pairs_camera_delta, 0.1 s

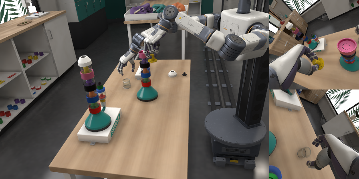R -48 -118 1517, 5 81 59, -91 28 -30, 62, tips 15 8 124, 24 85 125, 6 85 125, -10 40 66, -21 39 60. L 93 -178 1183, 10 86 49, 95 -24 22, 14, tips 15 -33 124, 24 -62 125, 6 -62 125, -10 -43 56, -22 -42 50. Camera 756, -10 -86 -49

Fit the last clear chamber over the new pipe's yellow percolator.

R: position x=-9 y=+23 z=+11 rotation rx=-5.2 ry=+6.1 rz=+1.4 grip=+1 thumb thumb_x=+0 thumb_y=+0 thumb_z=+0 index index_x=+0 index_y=+0 index_z=+0 middle middle_x=+0 middle_y=+0 middle_z=+0 ring ring_x=+0 ring_y=+0 ring_z=-1 little little_x=+0 little_y=+0 little_z=+0 | L: position x=-20 y=-42 z=+34 rotation rx=+0.1 ry=+0.4 rz=+0.2 grip=-14 thumb thumb_x=+1 thumb_y=-11 thumb_z=-3 index index_x=-1 index_y=+7 index_z=-2 middle middle_x=+0 middle_y=+6 middle_z=-2 ring ring_x=+0 ring_y=+0 ring_z=+0 little little_x=+0 little_y=+0 little_z=+0
